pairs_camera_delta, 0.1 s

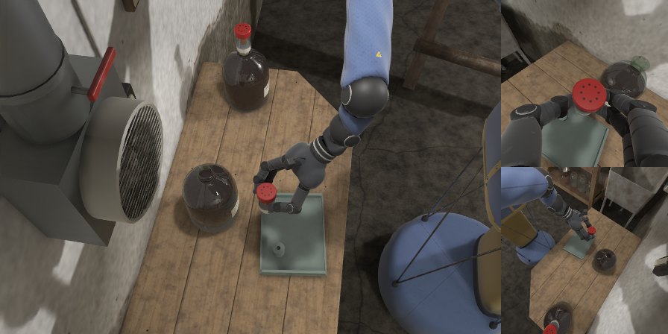R 45 75 1146, -61 59 53, -41 -81 42, 31, tips 0 -25 175, 15 28 178, -15 28 178. Base. Camera 2057, -4 -51 -86

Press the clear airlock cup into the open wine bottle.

position x=-27 y=-27 z=-24 rotation rx=+0.6 ry=+1.9 rz=+4.1 grip=-15 thumb thumb_x=+0 thumb_y=+34 thumb_z=-16 index index_x=+0 index_y=-32 index_z=-12 middle middle_x=+0 middle_y=-30 middle_z=-11
